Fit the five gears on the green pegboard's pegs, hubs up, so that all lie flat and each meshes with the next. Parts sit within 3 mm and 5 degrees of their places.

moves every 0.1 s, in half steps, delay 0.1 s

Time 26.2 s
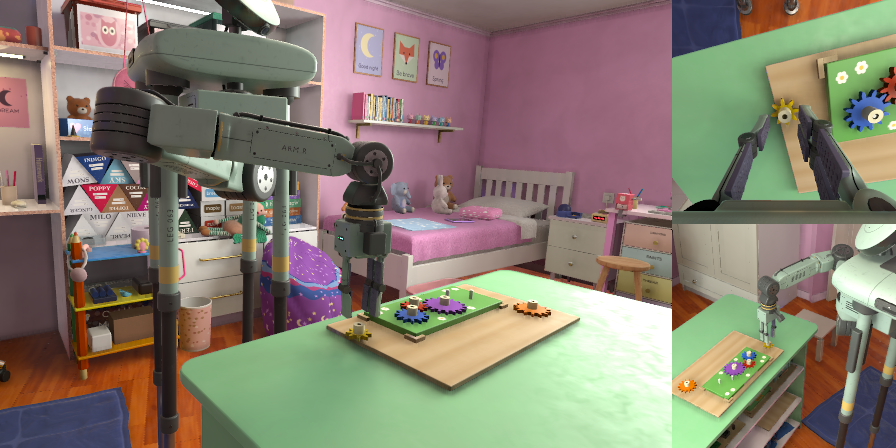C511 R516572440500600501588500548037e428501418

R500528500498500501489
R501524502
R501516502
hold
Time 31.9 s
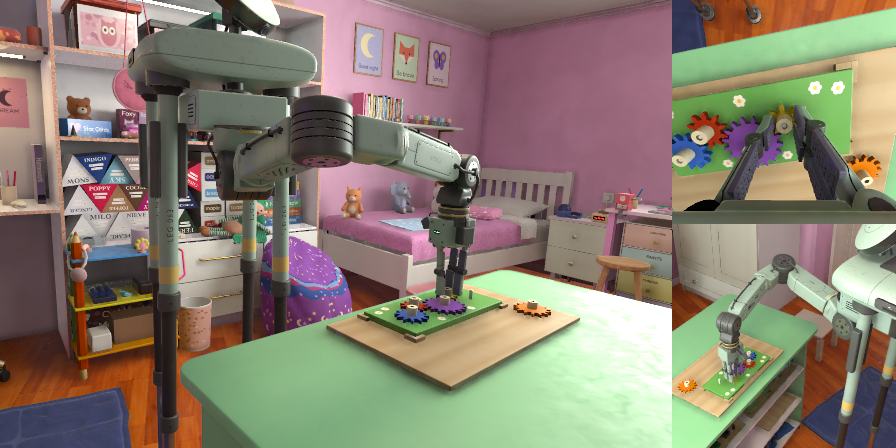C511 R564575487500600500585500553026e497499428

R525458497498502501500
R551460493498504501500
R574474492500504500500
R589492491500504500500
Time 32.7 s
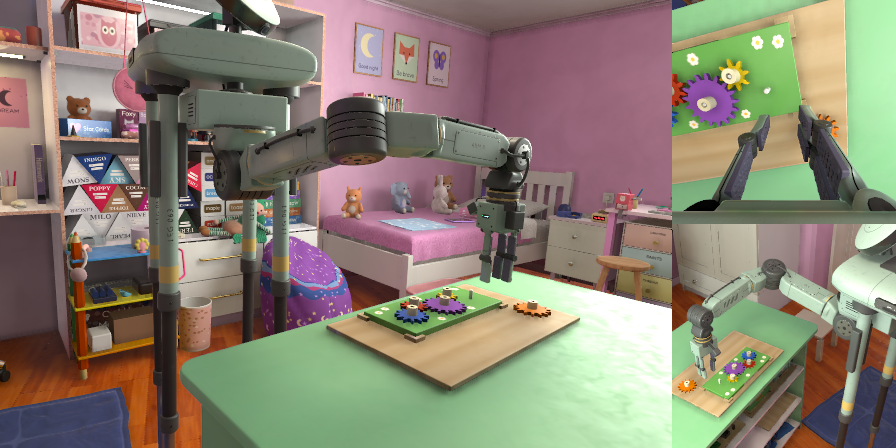C511 R593566484499600500587501548037e515500442

R575512490499504498500e548524546
R557518493e536520537
R535520495
R518520497
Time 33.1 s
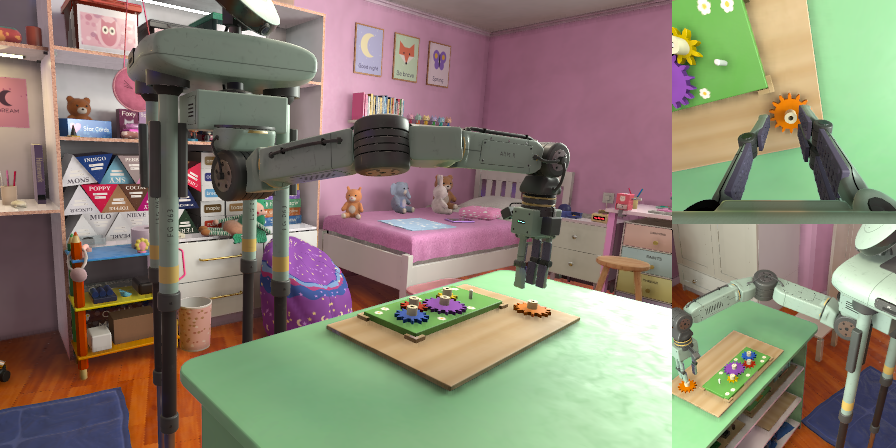C511 R606568482499600500589501547037e523504449

R506512498499502498500
R502504499
hold
hold
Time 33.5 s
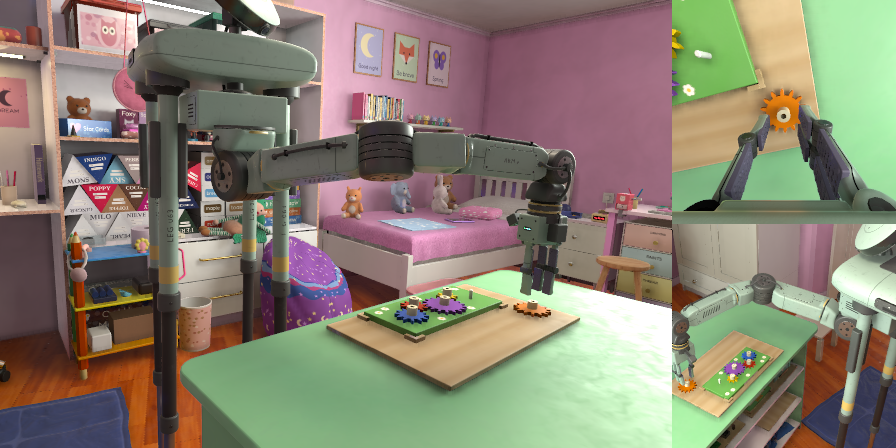C511 R609571482500600500589500546037e524506451

hold
R500510500
R498520501
R498528501
R499528498499500498489
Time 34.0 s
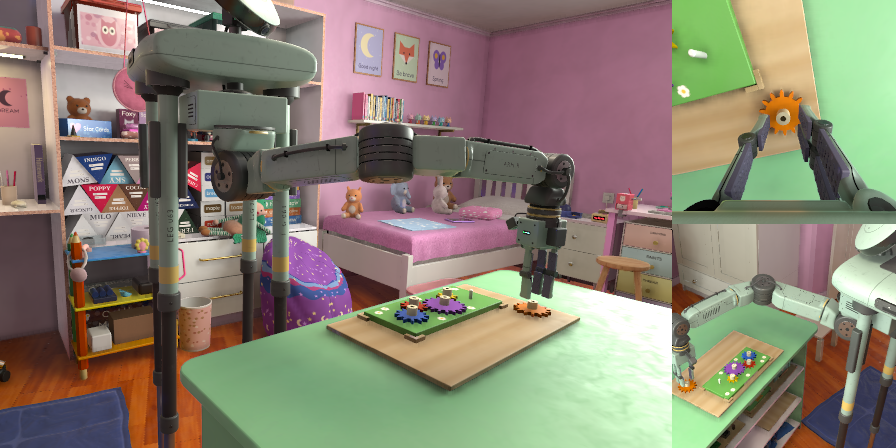C511 R608574482500600500589500546037e524508450

R499524498
R500516500500500500500
R500508500
hold
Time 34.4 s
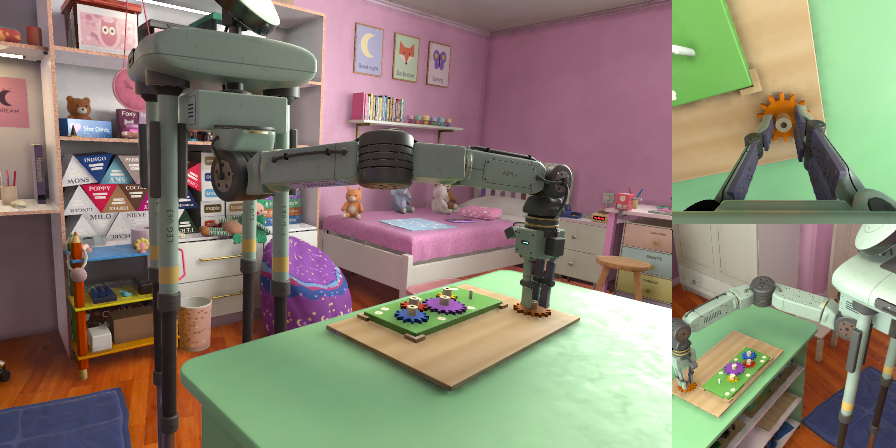C511 R608578482500600500589500546026e524510450

R500500500500500500489
hold
hold
hold
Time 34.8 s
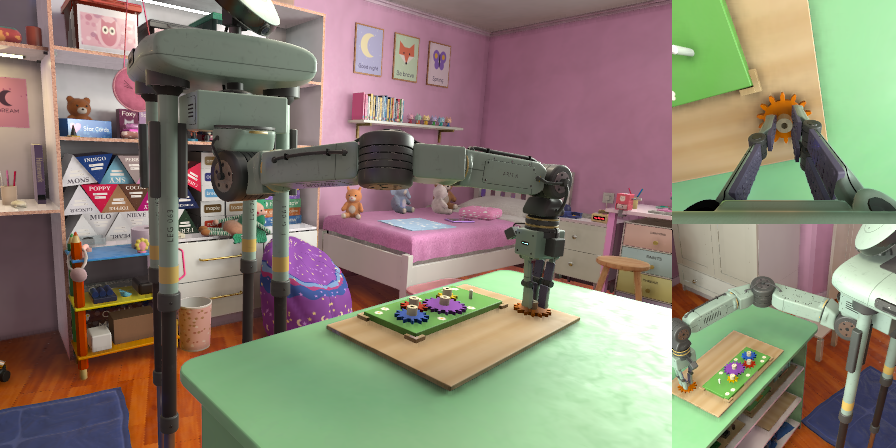C511 R608578482500600500589500546019e524510450

hold
R500500500500500500495
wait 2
R500484500
R498466501500498500500e496476501
R490444502500496500500
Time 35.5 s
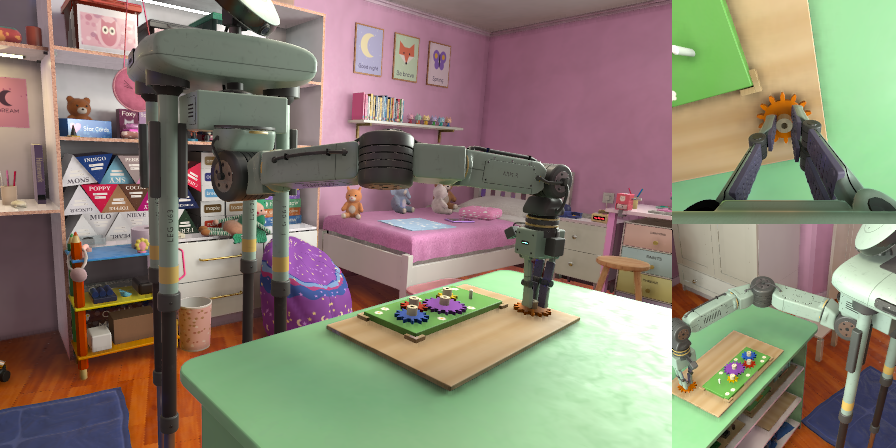C511 R608576482500600500589500546019e524507450

R478430504500494500500
R448448510500494500500
R421472518501494502500e450466455
R409490520501494502500e448470454
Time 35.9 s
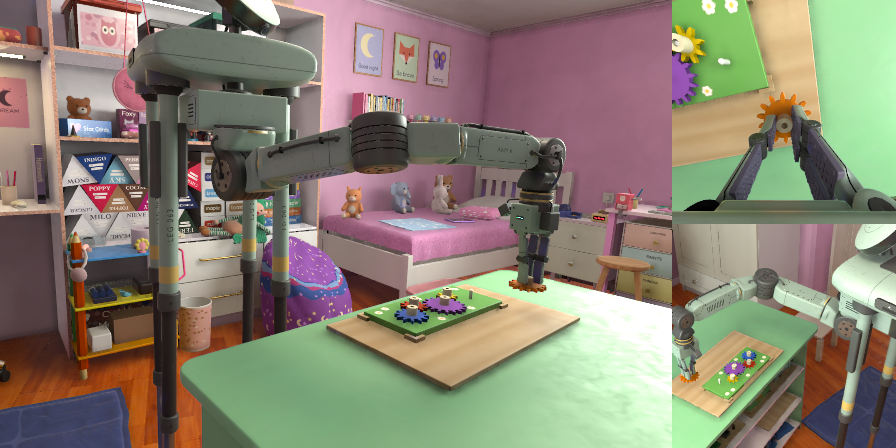C511 R600564483501600499587499550019e516499443

R411500520501494502500e449480458
R421508518e458490465
R439512515501496502500e468496474
R459514510e481500484
